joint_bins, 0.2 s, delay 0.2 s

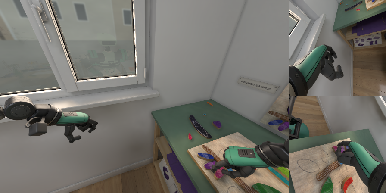R joints 34 105 -44 127 109 -45 -41, 355 -323 849, -9 -14 -99, 51 84 -17, 0, tips 33 78 95, 29 110 121, 5 40 64, -10 37 59, -22 37 55. L joints 75 90 -64 126 95 -55 -6, 437 270 945, -1 0 -100, -77 64 1, 17, tips 17 -25 106, 17 -69 108, 6 -43 74, -10 -40 66, -21 -39 60. Torso joints 213. Base. Camera 167 3 1289, 88 4 -48, 4 -100 -1

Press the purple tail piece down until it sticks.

126 126 127 127 125 130 128 0 128 128 128 128 128 128 128 128 128 128 128 128 128 128 128 128 128 128 128 128 128 128 45 128 128 128 128 128 128 128 128 128 128 128 128 128 128 128 128 128 128 128
